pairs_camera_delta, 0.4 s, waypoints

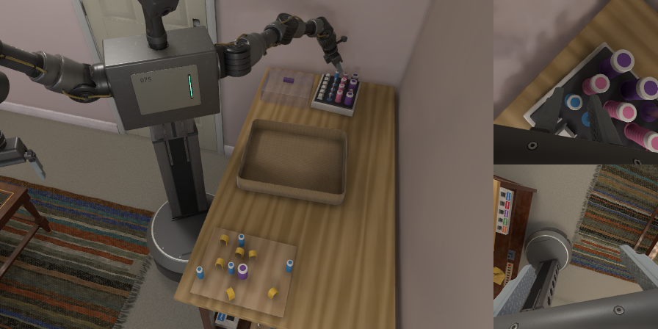R -593 39 921, -1 66 75, -96 21 -20, 110. L 482 -506 1875, 48 48 74, 25 73 -64, 33. Base. Camera 1194, 1 -66 -75

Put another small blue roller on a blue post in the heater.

R: position x=+0 y=+0 z=+0 | L: position x=+11 y=+107 z=-117 rotation rx=+0.0 ry=+9.0 rz=+10.1 | base forward=+0 left=+0 turn_left=+0.0
